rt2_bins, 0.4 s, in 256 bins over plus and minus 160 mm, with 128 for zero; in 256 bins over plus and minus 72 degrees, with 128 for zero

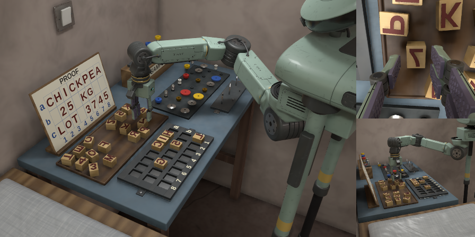R 708 159 63, 0 0 -100, 95 30 0, 40. Base. Camera -145 913 852, 54 -61 -58, -74 -68 2

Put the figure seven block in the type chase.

0 129 128 111 128 128 128 169 128 128 128
